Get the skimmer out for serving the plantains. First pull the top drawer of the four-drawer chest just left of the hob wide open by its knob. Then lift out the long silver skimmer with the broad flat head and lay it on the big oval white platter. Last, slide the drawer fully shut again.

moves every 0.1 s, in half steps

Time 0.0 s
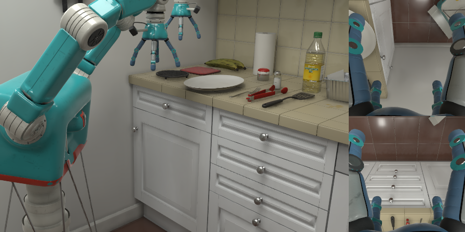C517 R486553569500600500504500600126t500427623i572500623m500572623r428500623e442521516 L507542663500600500497500400126t500573623i573500623m500427623r427500623e445523672

R497498500 L497498500t500499500i499500500m500501500r501500500
R496496490 L504506496500498497500t500491500i491500500m500509500r509500500
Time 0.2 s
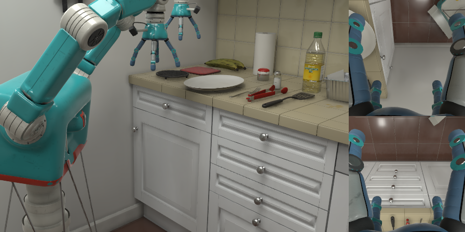C517 R485553569500600500504500600126t500427623i572500623m500572623r428500623e442521516 L508542663500600500497500400126t500572623i572500623m500428623r428500623e445523673

R490494473 L513516490500498492500t500488500i488500500m500512500r512500500e496504518
R482490452 L525534483498496484500t500489500i489500500m500511500r511500500e496512535
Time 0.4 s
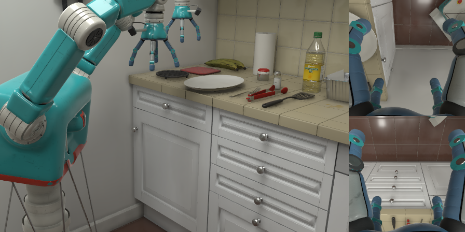C517 R485553567500600500504500600126t500427623i572500623m500572623r428500623e441521514 L509544662502600500498500400117t500565624i565500624m500435624r435500624e444523674

R476488433 L539552477500492477500t500492500i489500500m500511500r511500500e496514541
R470486416 L549564469498490473500t500494500i489500500m500511500r511500500e499518541
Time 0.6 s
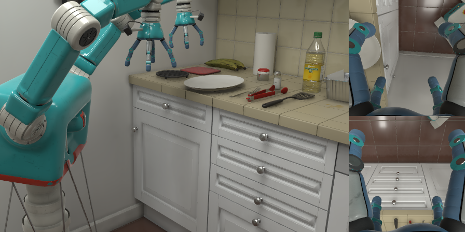C517 R482552560500600500504500600126t500427623i572500623m500572623r428500623e439520507 L513549660510600500501500400106t500560623i559500623m500441623r441500623e444525678

R467484404 L555570464498490470500t500495500i489500500m500511500r511500500e503520537
R467484402 L555574464498490468500t500495500i489500500m500511500r511500500
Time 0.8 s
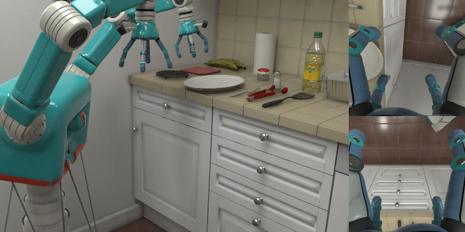C517 R479551550500600500504500600126t500427623i572500623m500572623r428500623e435519497 L520557656520598501505500400095t500556624i552500623m500448623r448500623e445527682

R467484402 L556576465498490468500t500494500i489500500m500511500r511500500
R466484400e458512423 L556576465498488468500t500492500i489500500m500511500r511500500
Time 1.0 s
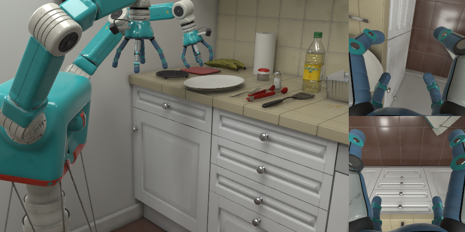C517 R476549539500600500504500600126t500427623i572500623m500572623r428500623e431521488 L526566653532595501508499400086t500553624i547500623m500453623r453500624e445529684

R466484400e455514429 L557578464497488469500t500492500i488500500m500512500r512500500
R466482403e458520434 L557576464497490469500t500491500i489500500m500511500r511500500e527522498
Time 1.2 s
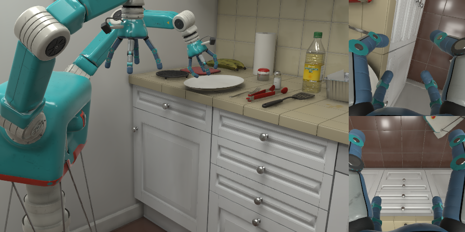C517 R471548525500600500504500600126t500427623i572500623m500572623r428500623e426522480 L534577648545589502513496401072t500547624i539500624m500461624r461500624e447530684

R467484402e461526437 L557578464498490468500t500492500i495500500m500505500r505500500e532524490
R470486407e462526444 L559578465498490468500t500489500i496500500m500504500r504500500
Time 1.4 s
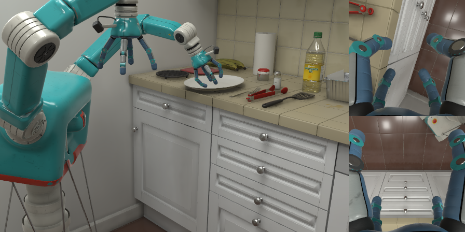C517 R468546515500600500504500600126t500427623i572500623m500572623r428500623e422525473 L541585644555583504516494402063t500542624i535500624m500465624r465500624e451533683

R470486416e458516457 L556576465499490469500t500497499i493500498m500507498r507500498e540524470
R476488435e454502475 L557576466499488469500t500487497i479500493m500521493r521500493e549536469
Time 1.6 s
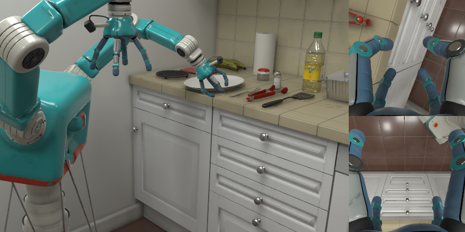C517 R465545506500600500504500600126t500427623i572500623m500572623r428500623e417527468 L548594640564577506519492402055t500538623i531500623m500469623r469500623e455535679

R484490456e463496489 L559578465498488468500t500497499i498500499m500502499r502500499e555548467
R491494478e479496496 L559578465498488468500t500488498i489500497m500511497r511500497e554552458
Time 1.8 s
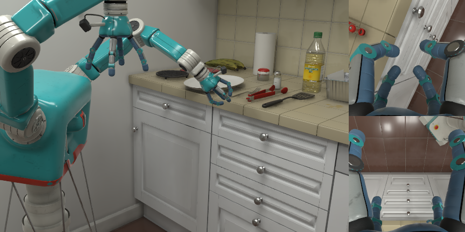C517 R464545502500600500504500600126t500427623i572500623m500572623r428500623e413526467 L554602636572569509522489403042t500532622i524500621m500476621r476500621e461540676

R496496490 L559578465498490468500t500501501i510500503m500490503r490500503
L560576464498490468500
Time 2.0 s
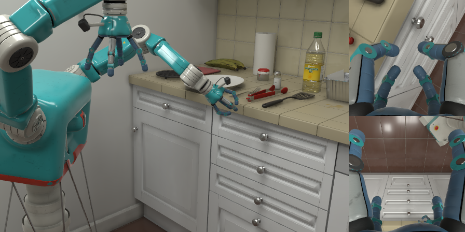C517 R464545502500600500504500600126t500427623i572500623m500572623r428500623e412526466 L561611632579560511524486404041t500530622i525500621m500475621r475500621e467546670

L559578465498490468500
L555572467498490468500i505500501m500495501r495500501
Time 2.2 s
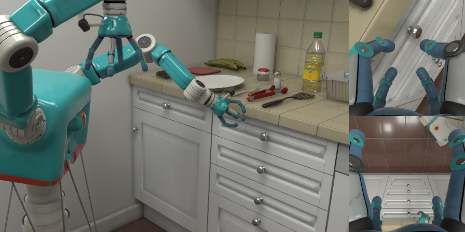C517 R464545502500600500504500600126t500427623i572500623m500572623r428500623e412526466 L567620629585551514526482405050t500532623i531500623m500469623r469500623e472554664

L549564469498490470500
L539548477500492477500
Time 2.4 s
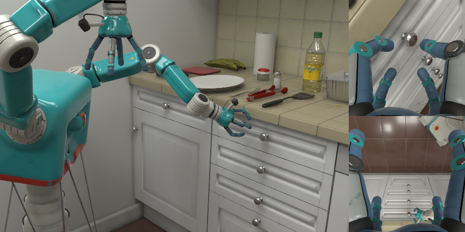C517 R464545502500600500504500600126t500427623i572500623m500572623r428500623e412526466 L573626625589542517527479406051t500533623i532500623m500468623r468500623e477564658

L525532485498494484500
L513516493
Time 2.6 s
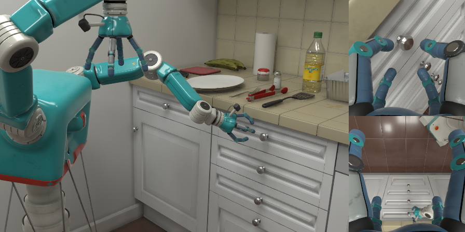C517 R464545502500600500504500600126t500427623i572500623m500572623r428500623e412526466 L575629624590539518528478407051t500533623i532500623m500468623r468500623e479570655

hold
L500498500501500499500
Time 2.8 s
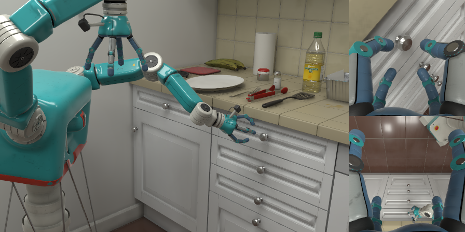C517 R464544502500600500504500600126t500427623i572500623m500572623r428500623e412526466 L575630624591538518528477407051t500533623i532500623m500468623r468500623e479571654

hold
hold
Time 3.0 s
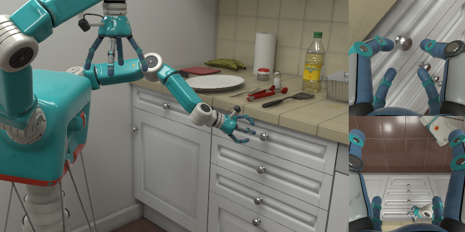C517 R464545502500600500504500600126t500427623i572500623m500572623r428500623e412526466 L576630624591538518528478407051t500533623i532500623m500468623r468500623e479572654

hold
L497494500
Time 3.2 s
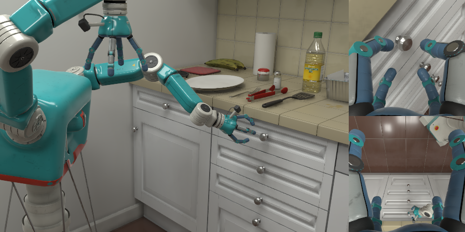C517 R464545502500600500504500600126t500427623i572500623m500572623r428500623e412526466 L576630624591538518528478407051t500533623i532500623m500468623r468500623e479572654

R497496500 L497492500
hold
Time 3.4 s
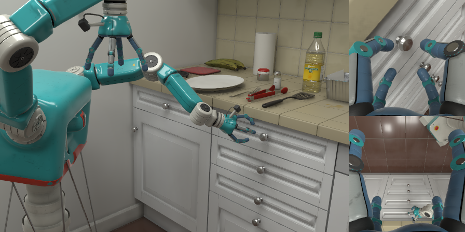C517 R464544502500600500504500600126t500427623i572500623m500572623r428500623e412526466 L575630624591538518528478407051t500533623i532500623m500468623r468500623e479571654

R496496501
hold
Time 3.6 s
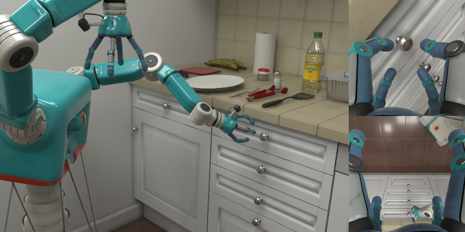C517 R464544502500600500504500600126t500427623i572500623m500572623r428500623e412526466 L575630624591538518528478407051t500533623i532500623m500468623r468500623e479571654

R497496500
L501496501
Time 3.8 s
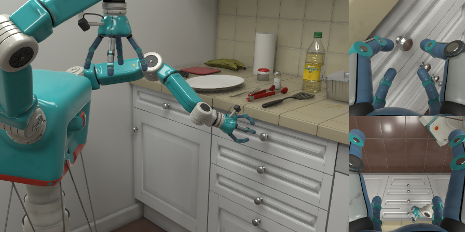C517 R464544502500600500504500600126t500427623i572500623m500572623r428500623e412526466 L575629624591538518528478407051t500533623i532500623m500468623r468500623e479571654

L510502504
L520510508
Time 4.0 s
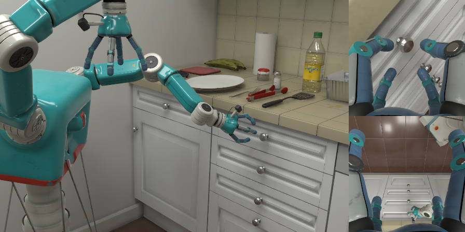C517 R464544502500600500504500600126t500427623i572500623m500572623r428500623e412526466 L577630624591537518528478407051t500533623i532500623m500468623r468500623e479572653

L534520514
L544524515499500499500
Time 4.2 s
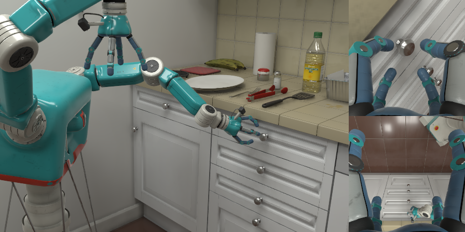C517 R464544502500600500504500600126t500427623i572500623m500572623r428500623e412526466 L581633626591538518528478407052t500533623i532500623m500468623r468500623e480576652

L545522513
L543516511t500497500i496500500m500504500r504500500
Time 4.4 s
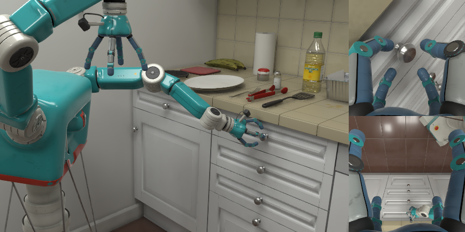C517 R464544502500600500504500600126t500427623i572500623m500572623r428500623e412526466 L587635628591537518528477407051t500533623i532500623m500468623r468500623e480582650

L533512506t500489500i488500500m500512500r512500500
L523508505t500489500
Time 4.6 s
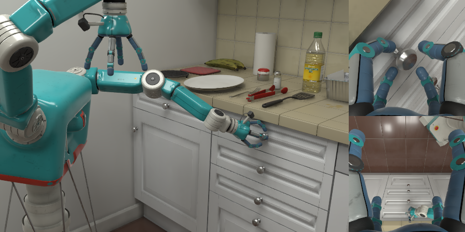C517 R464544502500600500504500600126t500427623i572500623m500572623r428500623e412526466 L590637628591537518528477407040t500527623i527500623m500473623r473500623e480588647

Lt500489500i488500500m500512500r512500500
L501496501t500493500i494500500m500506500r507500500
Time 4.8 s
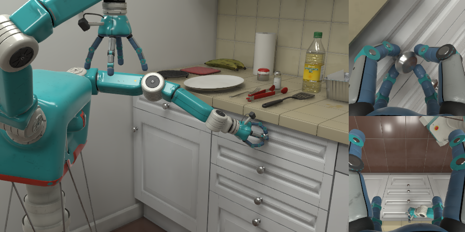C517 R464544502500600500504500600126t500427623i572500623m500572623r428500623e412526466 L591638628591537518528477407029t500522623i521500623m500479623r478500624e480590646

Lt500498498i496500497m500504497r506500497
Lt500495496i493500495m500508495r511500494
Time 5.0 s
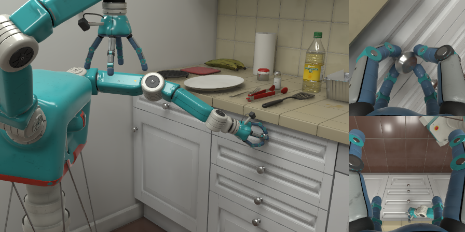C517 R464544502500600500504500600126t500427623i572500623m500572623r428500623e412526467 L591637628591537518528477407028t500522623i519500623m500481623r478500624e480590646

Lt500493495i490500494m500510494r514500492
Li491500496
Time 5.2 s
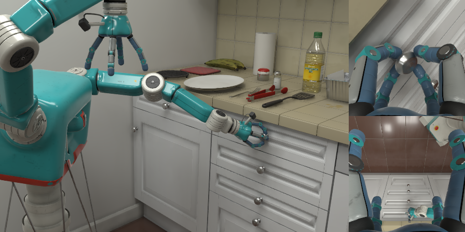C517 R464544502499600500504500600126t500427623i572500623m500572623r428500623e412526466 L591638628591537518528477407026t500521622i518500621m500482621r479500623e480591646

Lt500491496i490500495m500510495r516500492
Lt500489495i489500495m500511495r518500491
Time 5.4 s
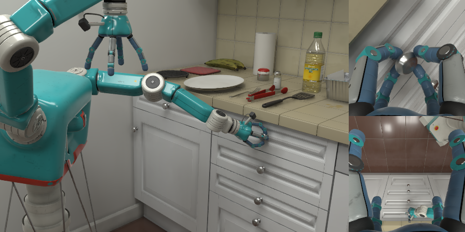C517 R464544502499600500504500600126t500427623i572500623m500572623r428500623e412526467 L591638628591537518528477407025t500521622i517500621m500483621r479500622e480591646

Le502508510
L496492499i490501495r517501491e502516516
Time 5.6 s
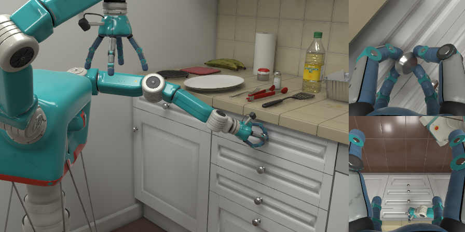C517 R464544502500600500504500600126t500427623i572500623m500572623r428500623e412526466 L591638628591538518528477407024t500521622i516500621m500483621r479500622e480591646

Li491501495m499510495r517501491e502518516
Le500516514
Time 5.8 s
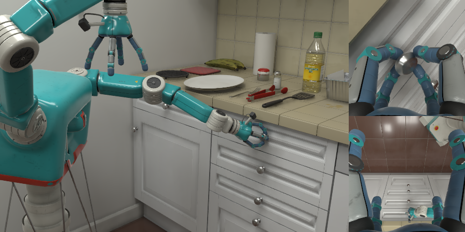C517 R464544502499600500504500600126t500427623i572500623m500572623r428500623e412526466 L591638628591538518528477407024t500521621i516500620m500484621r479500622e480594648

Li491501496m499509496r517501492e499516513
Li491501496m499509495r517501491e499518513
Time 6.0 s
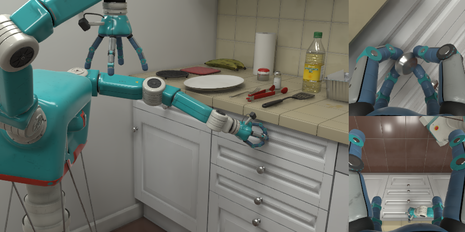C517 R464544502500600500504500600126t500427623i572500623m500572623r428500623e412526466 L591638628591538518528477407024t500521621i516500620m500484621r479500622e480596649

Li491502496m499509495r517501491e500520511
Li491502496m498509496r517502492e499520510
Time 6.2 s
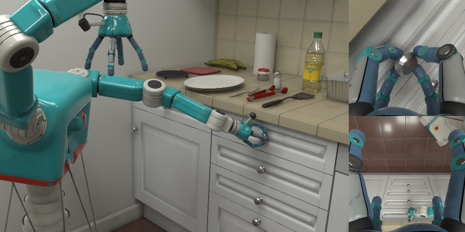C517 R464544502499600500504500600126t500427623i572500623m500572623r428500623e412526466 L591638628591538518528477407023t500521621i516500621m500484620r480500622e480598650

L491490497i492502496m498509496r517502491
L480490486i492502496m498509496r517502491
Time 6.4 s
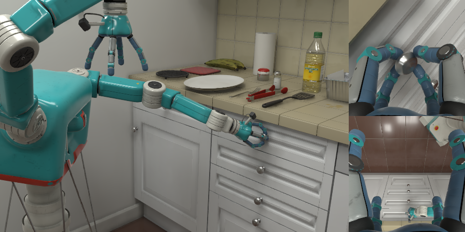C517 R464544502499600500504500600126t500427623i572500623m500572623r428500623e412526466 L591638628591538518528477407024t500521622i516500621m500484621r479500622e480599651

L466490472i492502496m498509496r517502491
L448490453i491502495m498510495r517502491e505472518
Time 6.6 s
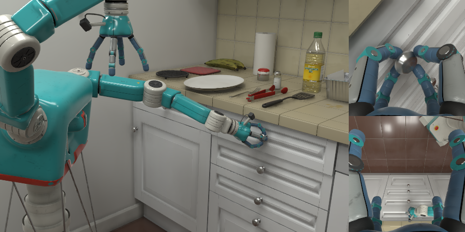C517 R464544502499600500504500600126t500427623i572500623m500572623r428500623e412526466 L589638626591537519528477407025t500521622i517500621m500483622r480500622e480598652

L430490435t500490495i487500493m500513493r516500492e504462513
L414490422500502500500e502464510
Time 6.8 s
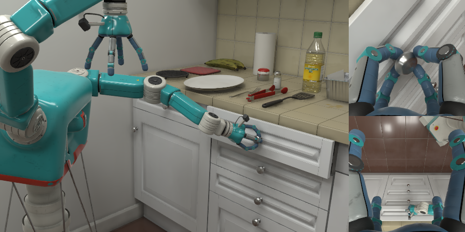C517 R464544502500600500504500600126t500427623i572500623m500572623r428500623e412526467 L581638619591537518528477407023t500521622i516500621m500484621r479500622e480595654

L411490420499504501500e501462501
L412490421497508503500i490500495m500511495r517500492e501462496
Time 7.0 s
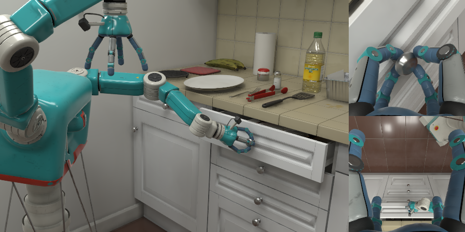C517 R464544502499600500504500600126t500427623i572500623m500572623r428500623e412526467 L575638613591538517527477407023t500521621i515500620m500485621r479500622e481591654

L411490420494510503500e501470493
L409490418493512504500
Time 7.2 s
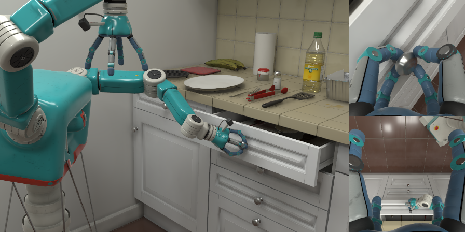C517 R464544502499600500504500600126t500427623i572500623m500572623r428500623e412526467 L564638603591540512523475406022t500521621i515500620m500485620r479500622e481588654

L408492417493514504500
L408490417492516506500m499509495r518500491
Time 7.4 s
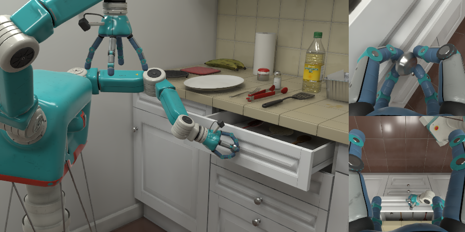C517 R464544502499600500504500600126t500427623i572500623m500572623r428500623e412526467 L558638597591541508520474406022t500521621i515500620m500485620r479500622e481587653

L408490417492518506500
L408490417492518506500
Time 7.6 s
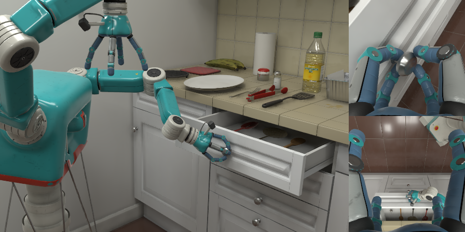C517 R464544502499600500504500600126t500427623i572500623m500572623r428500623e412526467 L549638589590544502516471405022t500521622i515500620m500485620r479500622e481586652

L409490415492518506500i492501496m499508496r518501491
L408490414492518506500
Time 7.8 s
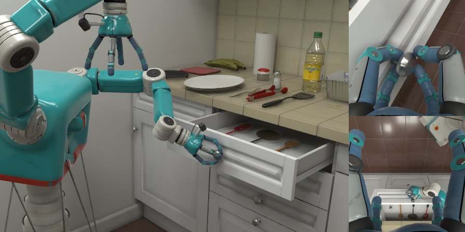C517 R464544502499600500504500600126t500427623i572500623m500572623r428500623e412526467 L539638579589546494510469406022t500521622i514500620m500486620r479500622e480586649

L407490415492518506500i493501497m499507497r518501491e497496463
L407490415492518506500i493501497m499507497r518501491e495494459
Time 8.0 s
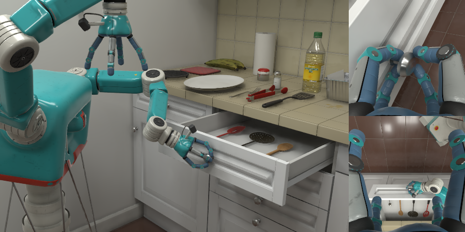C517 R464544502499600500504500600126t500427623i572500623m500572623r428500623e412526467 L530638570587548488506467406021t500520621i514500620m500486620r479500622e480586645

L409490415492518506500i493501497m498507497r518501490e494498455
L408490417492516506500i493501497m498507497r518501491e491502449
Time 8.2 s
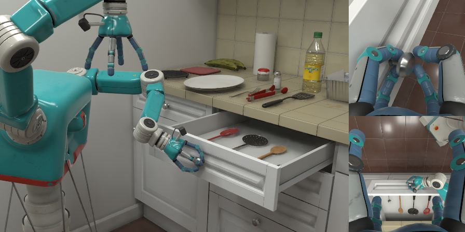C517 R464544502499600500504500600126t500427623i572500623m500572623r428500623e412526467 L521638562585549483502464407022t500520621i515500620m500485620r480500622e480586640

L408490417493514504500i492501496m498508496r518501490
L409490418i490501495m498510495r517501491
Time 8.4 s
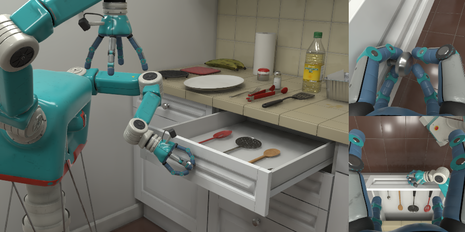C517 R464544502499600500504500600126t500427623i572500623m500572623r428500623e412526467 L512638554584550479499463407020t500518620i516500621m500484621r481500621e478587634

L415490421497506500500t500494497i489501494m498511494r516501491
L427490432i488501494m498511494r516501491
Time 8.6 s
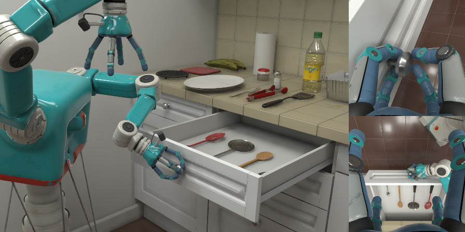C517 R464544502499600500504500600126t500427623i572500623m500572623r428500623e412526467 L504638546584550477498462407020t500518620i516500621m500484620r481500621e476588627

L441492446t500495498i489501494m498511494r516501491
L458492460i489501494m498511495r516501491e484518465
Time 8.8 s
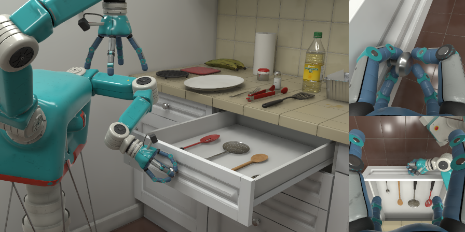C517 R464544502500600500504500600126t500427623i572500623m500572623r428500623e412526467 L499638541584550477498462408020t500518620i516500621m500484620r481500621e474589621

L471490472i489501494m498510495r516501491e488526478
Li489501494m498510495r516501491e496516493
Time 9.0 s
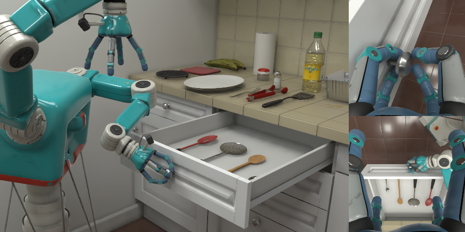C517 R464544502500600500504500600126t500427623i572500623m500572623r428500623e412526467 L497638539583550477498462408020t500518620i516500621m500484620r481500621e472592619

L493492493i489501494m498510495r516501491
Lm498511495
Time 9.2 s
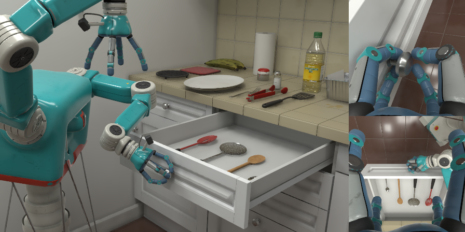C517 R464544502500600500504500600126t500427623i572500623m500572623r428500623e412526467 L497638539583550477498462408020t500518620i516500621m500484620r481500621e472593619

Lm498510495
Lt500497499i492500497m499507497r511500495
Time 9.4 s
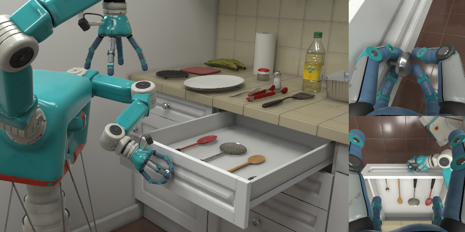C517 R464544502500600500504500600126t500427623i572500623m500572623r428500623e412526467 L497638539583550477498462408020t500518620i516500621m500484620r481500621e472593619

L494490494t500499500i498500499m500502499r503500499e499506499
L493490493t500501500i501500500m500499500r499500500e499512499
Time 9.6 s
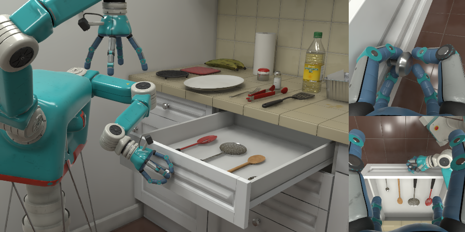C517 R464544502500600500504500600126t500427623i572500623m500572623r428500623e412526467 L497638539583550477498462408022t500518620i517500621m500483621r481500622e472593619

L493492493t500502500i502500500m500498500r498500500
L491492492t500504500i503500500m500497500r497500500
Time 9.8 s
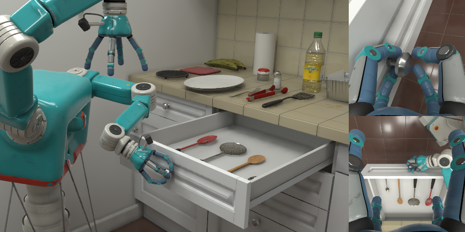C517 R464544502499600500504500600126t500427623i572500623m500572623r428500623e412526467 L497638539584550477498462408025t500519620i519500622m500481621r480500622e472594619

L490492493t500506501i506500500m500494500r494500500e497508497
L486490495t500506502i509500501m500491501r493500501e497512497
